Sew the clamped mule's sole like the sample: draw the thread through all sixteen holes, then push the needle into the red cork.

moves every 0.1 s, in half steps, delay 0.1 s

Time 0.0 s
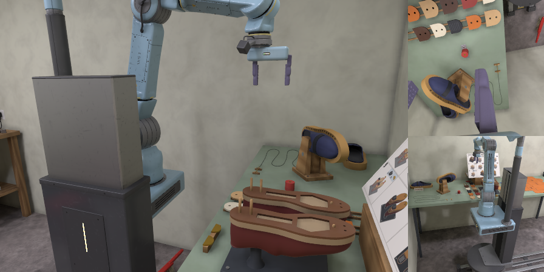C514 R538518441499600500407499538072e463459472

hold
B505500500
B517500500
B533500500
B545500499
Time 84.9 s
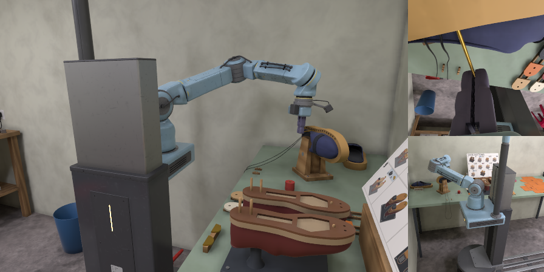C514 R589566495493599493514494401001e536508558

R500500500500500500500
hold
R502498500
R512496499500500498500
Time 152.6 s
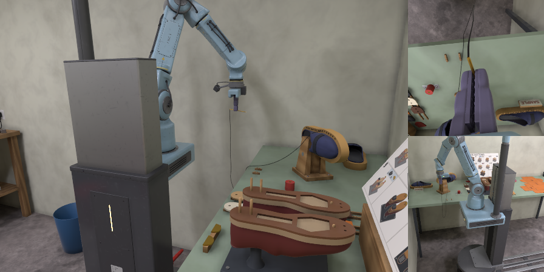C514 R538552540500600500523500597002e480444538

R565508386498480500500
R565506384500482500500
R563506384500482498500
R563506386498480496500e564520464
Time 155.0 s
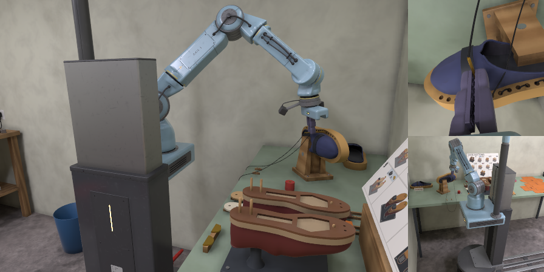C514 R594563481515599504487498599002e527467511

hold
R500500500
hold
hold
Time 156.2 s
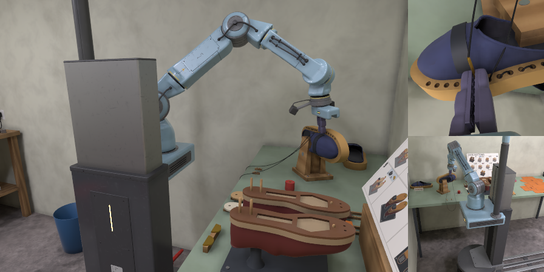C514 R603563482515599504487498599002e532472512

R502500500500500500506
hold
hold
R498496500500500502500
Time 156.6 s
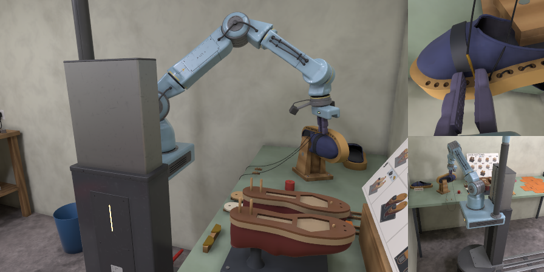C514 R604563482515599504487498599012e532473512

R496480504500500504500
R498464506498500508500
R522468507497500510500
R550486509497500510500
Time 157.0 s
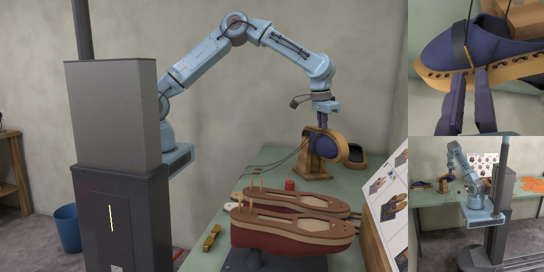C514 R605557483510599503487498599012e532473513

R563502510498502506500
R560508510498500502500
R534524504498500500500
R508538499
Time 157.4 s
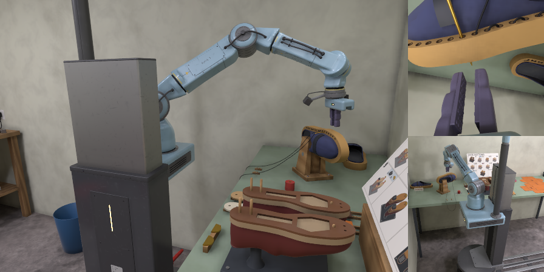C514 R616559485507600501487499599012e539482512

R496528500
hold
hold
R498500496
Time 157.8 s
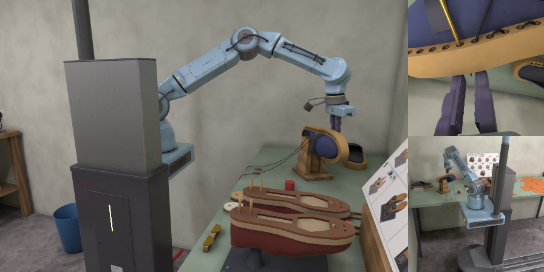C514 R616563485507600501487500599012e540484512

R496500494500500500488
hold
hold
R500500498
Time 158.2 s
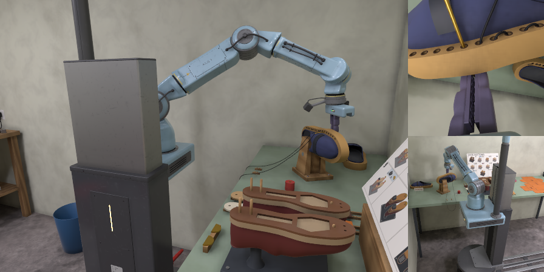C514 R615563484507600501487500599002e540484512

hold
R500500500
R502500502
R514500503
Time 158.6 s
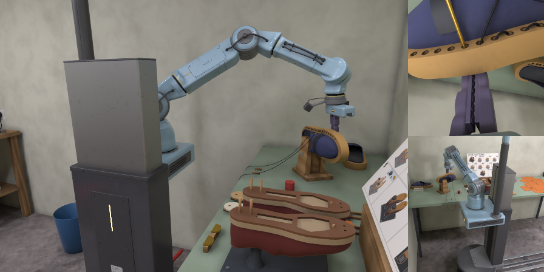C514 R615563484507600501487500599001e540484512

R528500504
R546502505
R554506507
R542508505
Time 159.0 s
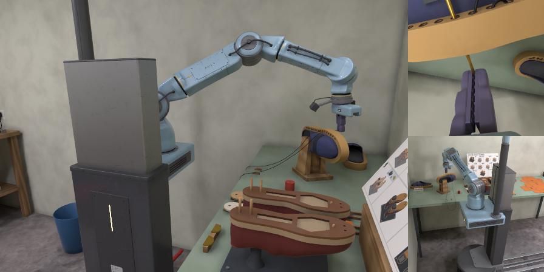C514 R624564485507600501487500599001e545493510

R522508501
R508504502500500498500
R502502502500500498510
R500500500500500500506
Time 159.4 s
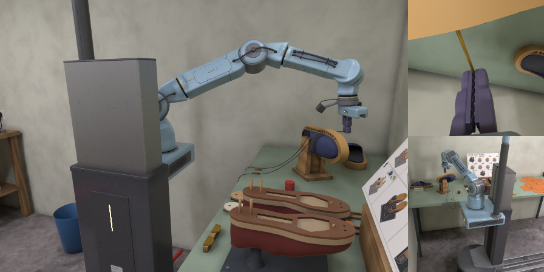C514 R627565485508600501487500599001e547496509

hold
hold
hold
R488496501500500502500
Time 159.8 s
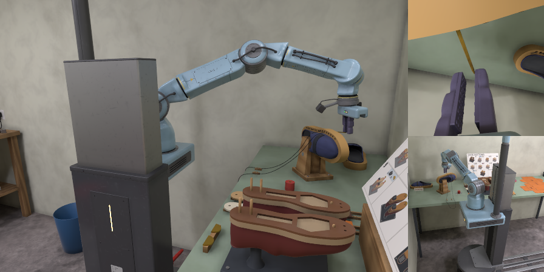C514 R627565485507600501487500599012e547496508

R474492502500500504500
R456492499498500506500
R448498495498500508500
R456500491500500506500
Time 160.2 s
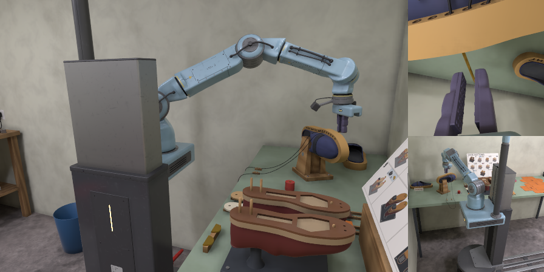C514 R620564485504600500487500599012e544491511

R474500492
R488502495500500502500
hold
hold
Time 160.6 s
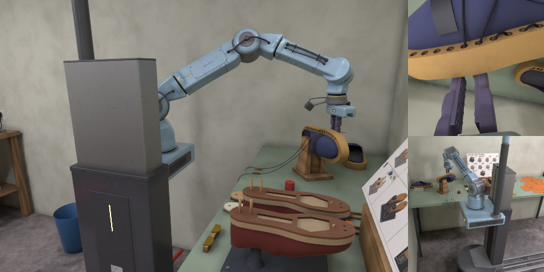C514 R615564484502600500487500599012e542486512

R500500500
R500500500500500500488
hold
hold
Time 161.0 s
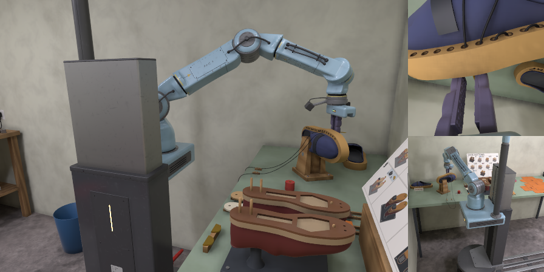C514 R615564484502600500487500599009e542487512

hold
hold
hold
R500500500500500498500
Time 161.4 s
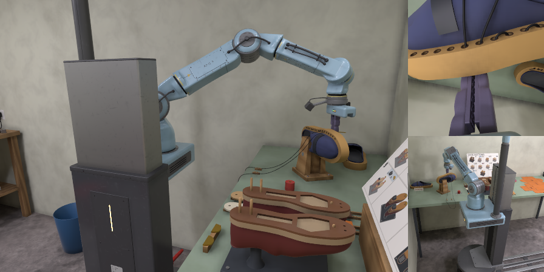C514 R615564484502600500487500599002e542487512

R506498500501500492500
R514498503501500484500e494488508
R526498504503500482500e498496504
R534496504503504484500
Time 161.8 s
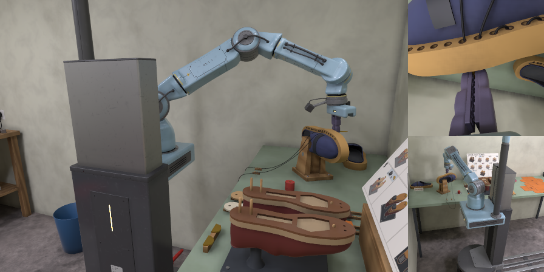C514 R617564484510600501487500599002e541485512

R528492502501520492500
R516488503500540498500
R512484503500558502500
R512480501502572504500
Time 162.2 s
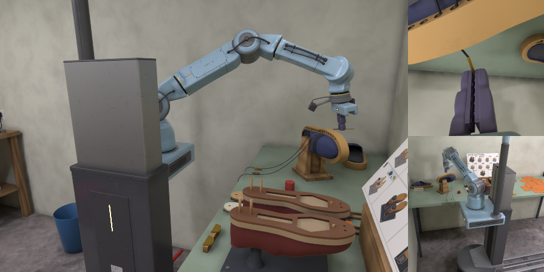C514 R622561485515599499508500600002e542487514

R516476501502584504500
R516476501502590502500
R514482501504594502500
R512486499504594504500
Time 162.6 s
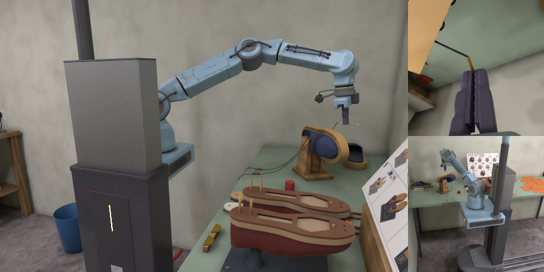C514 R626556485508599491573500568002e546496518

R512492497506594504500
R510498495506594502500
R506500492508596501500
R506502494508592499500
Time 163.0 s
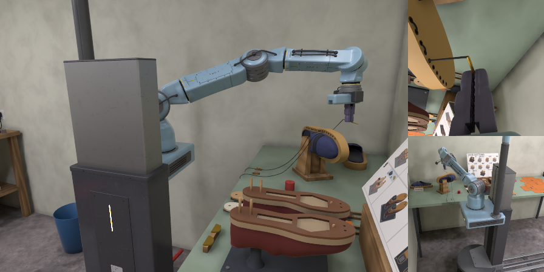C514 R628555484500600492600500503002e550506512

R506504494508592499500
R506506494506594498500
R504504494506594496500
R504506494504594494500
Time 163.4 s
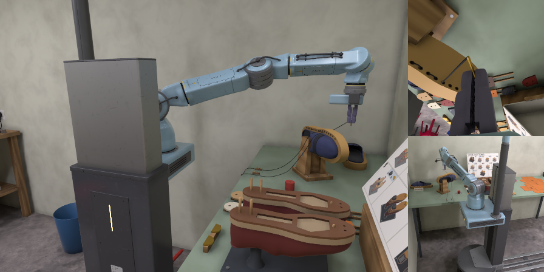C514 R629556483498600497584500445002e552511507

R502510494502590496500e504514504
R500516496502584498500e503516510
R494522498500572502500
R488524497500556504500
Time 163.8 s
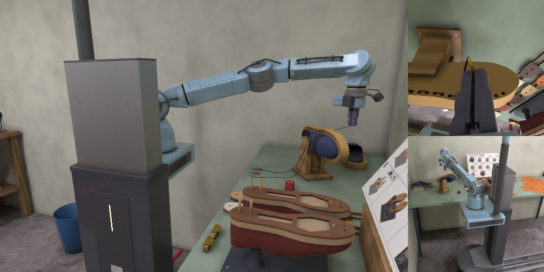C514 R629558482499600500532500405002e553514507

R488518497500532504500
R488510499
R492502499498502500500
hold
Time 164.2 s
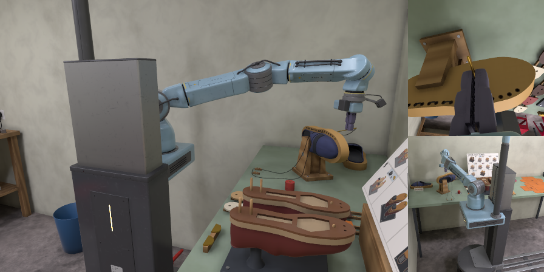C514 R627562482497600500513500401002e553514511

hold
hold
hold
R494504500500500504500
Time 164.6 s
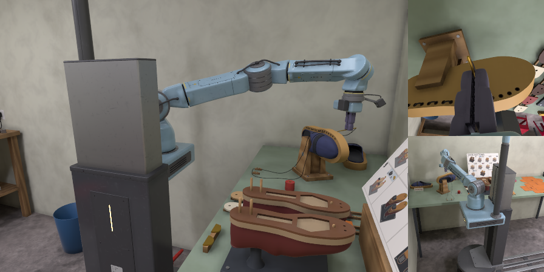C514 R627561481497600499513499401002e553514512

R488506499500500506500
R486504499
R486500499500500502500
R490500497500500502500
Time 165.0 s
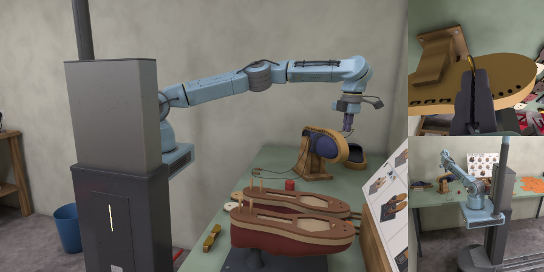C514 R624562481494600499513500401002e552514513

hold
hold
hold
R486502499499500508500
R470506496499500514500
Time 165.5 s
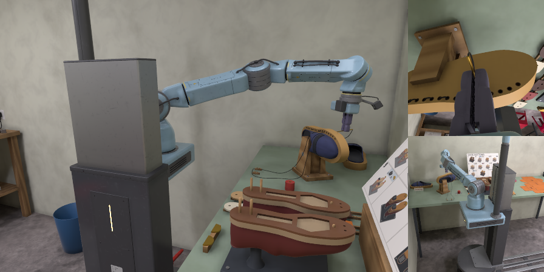C514 R623562481493600499513500401002e552513514

R464506496499500514500
R466502498499500510500
R476500498
R488500499
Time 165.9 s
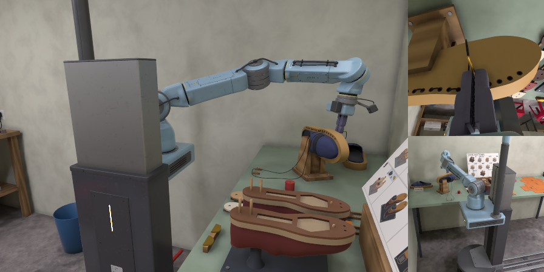C514 R617563480484599498513500401002e551512517

hold
R500502498498500500510
R500500498498500500506
R500500500500500500500
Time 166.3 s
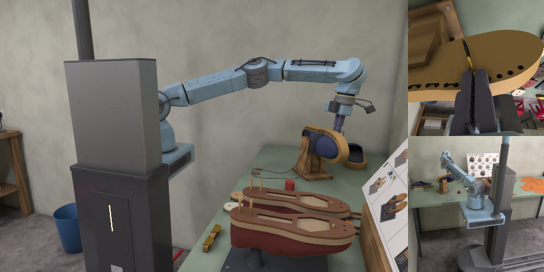C514 R615563480484599498513500401002e551511519

hold
R500496502
R502480498500500496500
R500464496502500492500
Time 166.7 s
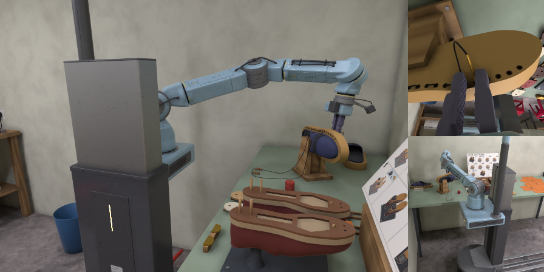C514 R615563480484599498513500401012e551511519

R478470493505500490500
R452486491507500490500e477458551
R438498494506500494500
R440506492504502498500
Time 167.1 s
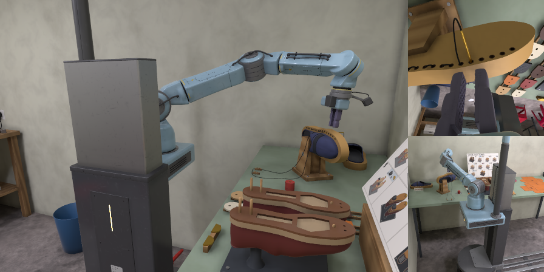C514 R610558479491600501513502401012e548504524

R466524494504502500500
R494536500
R504528500
R502510500
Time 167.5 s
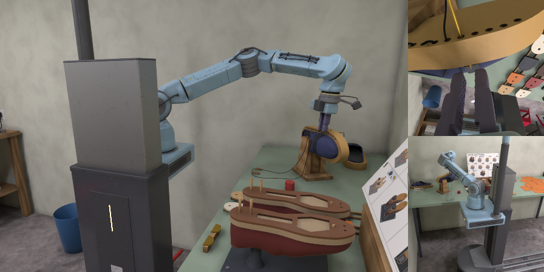C514 R603563478491600504512505401012e546502529

hold
hold
hold
R502500504
